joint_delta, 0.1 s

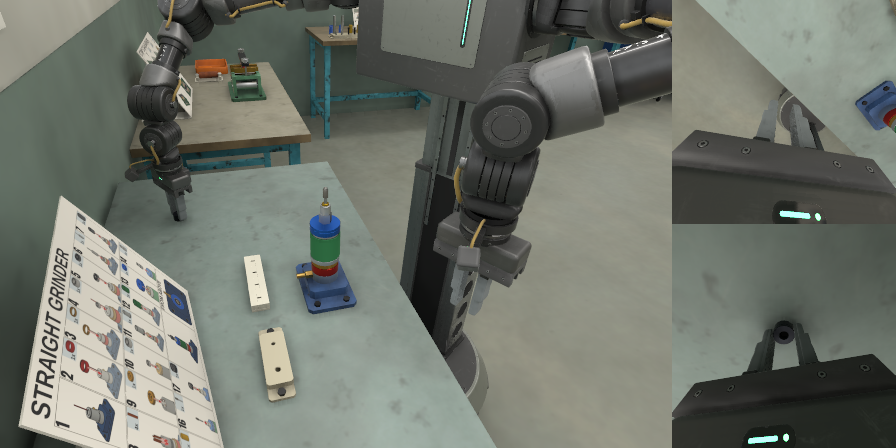R joints 78 49 -125 80 -45 -1 -57, 481 -461 20, 0 0 -100, 0 -100 0, 28. L joints 99 43 -124 122 -63 -9 -15, 419 301 180, 0 0 -100, 0 -100 0, 19. Torso joints 859. Base. Camera 879 464 607, -61 -56 -55, -69 73 2

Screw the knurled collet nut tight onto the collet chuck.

R505517540544459469477490 L499501500501500499500500 B500500500
